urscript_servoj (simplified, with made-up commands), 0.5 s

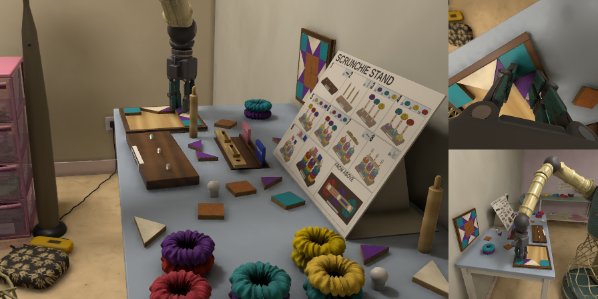R joints 118 -5 34 81 -38 -48 21, 796 120 35, 0 0 -100, 49 -87 0, 34. Torso joints 608. Base. Camera 110 -1238 474, 49 79 -36, 85 -52 3
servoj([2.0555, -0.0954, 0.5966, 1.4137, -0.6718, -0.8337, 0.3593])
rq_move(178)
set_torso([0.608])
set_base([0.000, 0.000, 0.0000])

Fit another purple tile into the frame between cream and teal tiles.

rq_move(143)
set_base([0.000, 0.000, 0.0003])
